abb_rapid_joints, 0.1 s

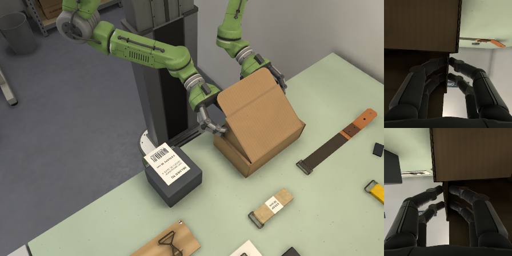R joints -41 -33 -5 116 91 48 167, 410 -121 111, 95 -1 -31, 3 100 3, 9, tips 19 -15 145, 18 10 144, -18 10 145, -18 -13 145. L joints -51 -30 -5 114 89 58 165, 411 85 112, 95 0 -30, -1 100 -3, 0, tips 18 6 146, 18 -7 145, -18 -8 146, -18 5 146. Torso joints 848. Base. Camera 741 -480 785, -47 34 -81, 60 80 -1
T_ROB_R: MoveAbsJ [-41.5,-33.4,-5.1,116.3,91.3,47.9,167.2], vmax, fine, tool0;
T_ROB_R: g_MoveTo 8.8;
T_ROB_R: Set_thumb [18.7,-15.3,145.0];
T_ROB_R: Set_index [18.4,9.5,144.3];
T_ROB_R: Set_middle [-18.4,10.2,144.9];
T_ROB_R: Set_ring [-18.4,-13.3,144.9];
T_ROB_L: MoveAbsJ [-51.0,-29.5,-5.0,114.4,89.1,58.4,164.7], vmax, fine, tool0;
T_ROB_L: g_MoveTo 0.0;
T_ROB_L: Set_thumb [18.4,6.3,145.9];
T_ROB_L: Set_index [18.4,-6.8,145.2];
T_ROB_L: Set_middle [-18.4,-8.0,145.9];
T_ROB_L: Set_ring [-18.4,5.1,145.7];
Set_torso [847.5];
Set_base [0.0,0.0,0.0];

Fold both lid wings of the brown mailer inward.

T_ROB_R: MoveAbsJ [-42.4,-33.8,-5.1,116.7,90.9,49.1,166.9], vmax, fine, tool0;
T_ROB_R: g_MoveTo 8.3;
T_ROB_R: Set_thumb [18.6,-14.5,144.6];
T_ROB_R: Set_index [18.4,9.6,144.3];
T_ROB_R: Set_middle [-18.4,10.4,144.8];
T_ROB_R: Set_ring [-18.4,-12.8,144.7];
T_ROB_L: MoveAbsJ [-50.9,-29.5,-5.1,114.2,89.0,58.3,164.8], vmax, fine, tool0;
T_ROB_L: Set_thumb [18.5,-9.9,137.4];
T_ROB_L: Set_index [18.4,12.6,134.4];
T_ROB_L: Set_middle [-18.4,14.6,133.3];
T_ROB_L: Set_ring [-18.4,-15.9,133.8];
Set_base [0.0,-0.1,0.0];
